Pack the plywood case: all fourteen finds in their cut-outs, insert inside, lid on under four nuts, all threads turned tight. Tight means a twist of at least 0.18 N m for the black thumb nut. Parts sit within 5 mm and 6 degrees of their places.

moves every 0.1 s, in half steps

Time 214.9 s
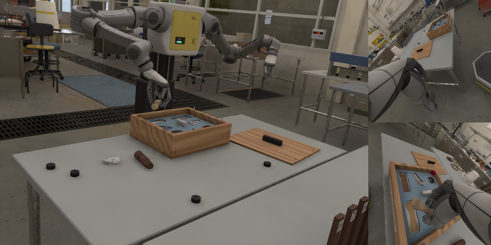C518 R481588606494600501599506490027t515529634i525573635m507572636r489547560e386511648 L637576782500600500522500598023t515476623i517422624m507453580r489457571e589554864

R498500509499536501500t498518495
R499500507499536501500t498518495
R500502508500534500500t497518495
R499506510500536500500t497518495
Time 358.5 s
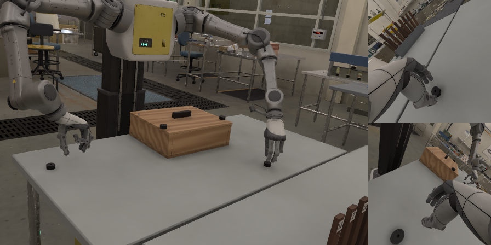C518 R420612516502600502571497570040t514522635i526579635m507579635r489543571e370496536 L597619558500600498497502600041t514478634i525420636m506421635r489456571e589516653

R417528473499482501500e508528494
R431522478499486501500e512522492
R445518483499488501500
R464512489499492501500
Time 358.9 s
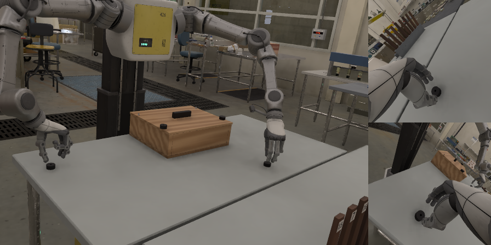C518 R404618510503600502563497578040t514522635i526579635m507579635r489543571e370500535 L597619558500600497497503600041t514478634i525420636m506421635r489456571e589516654

R478506494500494503500
L500498503
hold
R500498503
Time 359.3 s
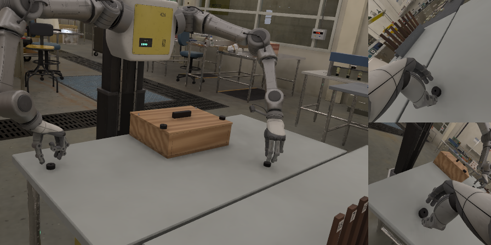C518 R402619509501600502561497579040t514522635i526579635m507579635r489543571e371502535 L597619558500600497497503600041t514478634i525420636m506421635r489456571e589516654

hold
hold
R502502504 L500504503
R503510506497502500500 L500510506500498500500
R503520506 L500520506
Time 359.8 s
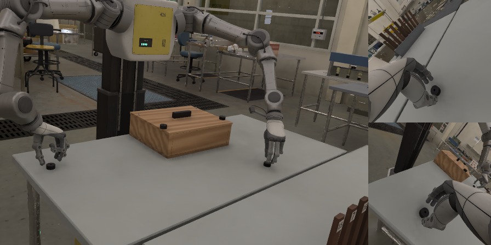C518 R402621510501600502562498578040t514522635i526579635m507579635r489543571e371502535 L597620558500600498496502600041t514478634i525420636m506421635r489456571e589517654

R502524504 L500526503
R501522501 L500524503
R501516501 L499514501
L499506504
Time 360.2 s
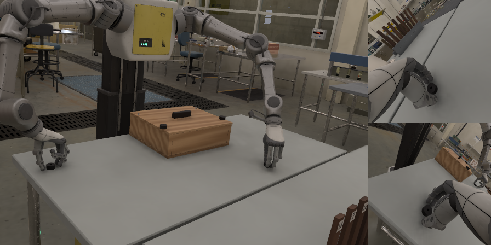C518 R402625510501600502562498578040t514522635i526579635m507579635r489543571e372506534 L597625558500600498496502600041t514478634i525420636m506421635r489456571e588522653

hold
hold
Rt501504500i500499500m500498500 Lt500498500i500502500m500501500
Rt501507500i500495500m500495500 Lt501495500i500505500m500505500
Rm500495500 Li500505500
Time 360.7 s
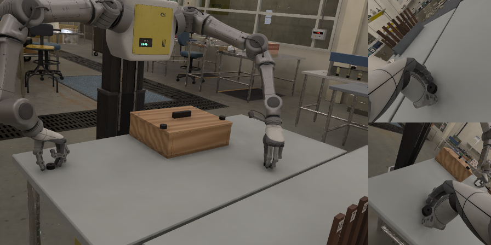C518 R402625510501600501562498578037t514524635i526578635m507577635r489543571e372506534 L597625559500600498496502600037t514476634i525422636m506422635r489456571e588522654

Rt501506500i500495500m500495500 Lt501496500i500505500m500505500
Rt501506500i500495500m500495500 Lt501496500i500505500m500505500
Rt501506500i500495500m500495500 Li500505500m500505500
Rt501506500i500495500m500495500 Lt501497500i500505500m500505500
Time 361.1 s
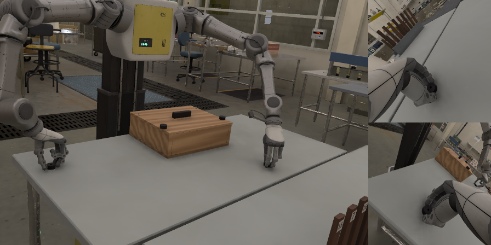C518 R402625510501600501562498578025t515530635i526572635m507571636r489543571e372506534 L597625559500600498496502600027t515471634i525428636m506428635r489456571e588522654

Rt500502499i500495500m500499500 Lt501497500i500505500m500505500
Rt501504499i500499500m500499499 Lt500501500i500506500m500502500
Rt501512497i499497499m500495498 Lt500496499i500502499m500501499
Rt502520495i499494498m499491497r500500497 Lt501487497i499505498m500504498r500500498
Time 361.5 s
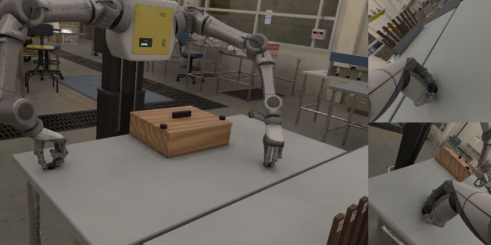C518 R402625510501600501562498578022t515531635i526569636m507570635r489543571e372506534 L597625559500600498496502600023t515472634i526433636m506432635r489456571e588522653

Rt503525492i498490497m499489496 Lt502478494i499507497m500508496r500500497
Rt502523492r500500497 Lt502479494i499509497m500509496
Rt502523492i498489496m500488495r500500497 Lt502479494i498511497m500511496r500500497
Rt502520494i499490497m500489496r500500497 Lt502480494r500500497
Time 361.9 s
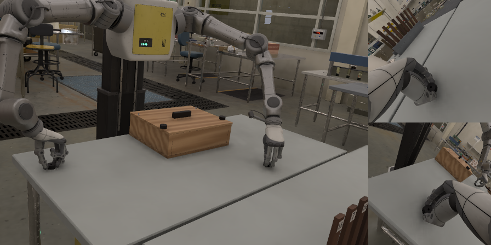C518 R402625510501600501562498578019t516533634i525569635m506570635r489544567e372506534 L597625559500600498496502600020t515468634i526432635m507432635r489456567e588522654

Rt501516496i499492498m500491497r500501497 Lt502480494
Rt501516496r500501497 Lt501486496i499508497m499507497r500499497
Rt501518494i498491497m500490496r500501497 L500496503t501486496r500499497
R500490503t501520493i498490497m500489496r500501497 L499488501t501486496r500499497
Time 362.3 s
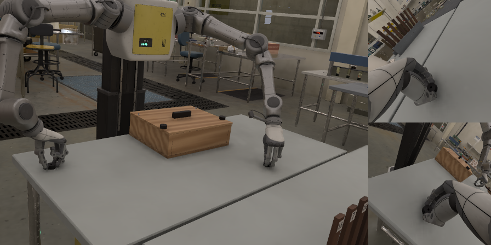C518 R402625510501600501562498578020t516533635i526569635m507570636r489545563e372506534 L597625559500600498496502600020t515469634i526432635m506433635r489455564e588522654

R500478503t501518494i499491497m499490496 L499478501t501485496i499508498m500506498r500499497
R499456501t501516495i499493498m499491497r500501498 L500456503t501485496
R499434501t501516495r500501499 L500436503t501485496r500499498
R500412503t501516495r500501499 L500412503t501484495m500507497
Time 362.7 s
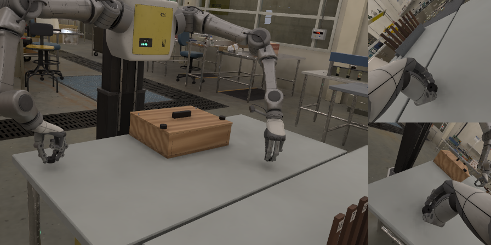C518 R402617510501600501562498578020t516533634i526568635m506569636r489546560e369500536 L597617558500600497496503600020t515469634i526432636m507433635r489454560e590514654

R502394504t501518495i499492498 L500396503t501485496
R500388503t501520494i499491497m500490496 L500386503t501483495i498509497m500508497
R500390503t501522493i498490497m500489495 L500388503t502481495i498510497m500509497
R500404503t501523492m500488495 L500404503t502479493i498511496m499510496
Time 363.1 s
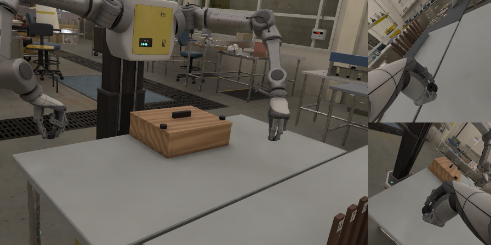C518 R402595510501600501562499578020t516533634i526568635m507569635r489546560e362486542 L597595558501600497496503600020t515469634i526432636m507433635r489454560e591492655

R500422503t501523493 L500424503t502479494
R500448503t501523493 L500450503t502482495i498510497m499508497
R501468501t501523493 L500468503t501486496i499508498m500506497
R501484501t501519494i499491497m499490496 L501484501t501485496
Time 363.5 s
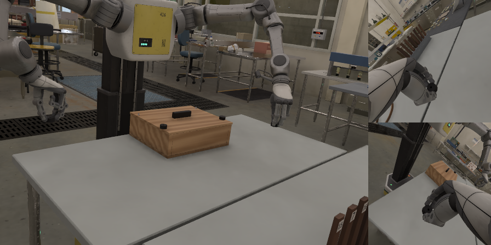C518 R402583510501600501562498578020t516533635i526568635m507569635r489546560e358481546 L597583558500600497496503600020t515469634i526432636m506433635r489454560e590481655

Rt500516495i499493498m499492497 Lt501485496
Rt500516495 Lt501485496
Rt500516495 Lt501485496
Rt500517495 L499498504t501485496
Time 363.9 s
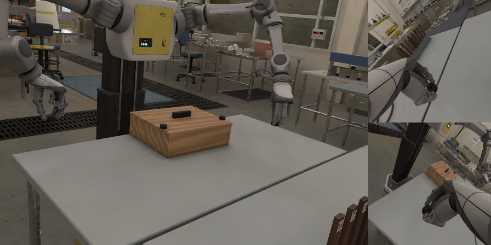C518 R402582510501600501562498578020t516532635i526568635m506569635r489546560e358481547 L597582558500600498496502600020t515469634i526432636m506433635r489454560e590481655

Rt500517495 Lt501485496 B494500500
Rt500517495 Lt501485496 B482500500
Rt500517495 Lt501485496 B469501500
Rt500517495 Lt501485496 B458501500
